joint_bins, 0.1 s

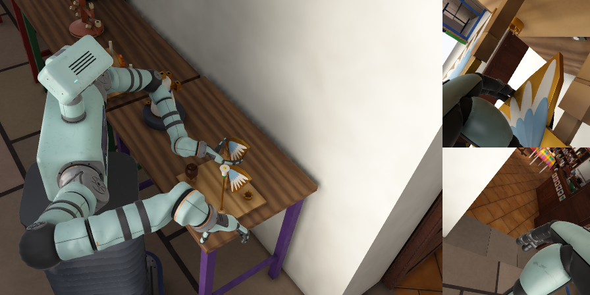R joints 42 128 -27 113 135 -67 36, 374 -424 490, 0 0 -100, 100 0 0, 81, tips 13 -10 103, 18 89 104, 3 90 105. L joints 46 48 -84 99 -27 -68 32, 535 181 140, 92 39 5, -39 88 27, 81, tips 13 17 101, 18 -90 103, 4 -91 105. Torso joints 352. Base. Camera 221 -992 1433, 15 67 -73, 99 -15 6

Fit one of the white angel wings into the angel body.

128 128 128 128 128 128 128 255 128 128 128 128 128 128 128 128 128 128 127 128 127 127 128 128 253 128 128 128 128 128 128 128 128 128 128 128 128 128
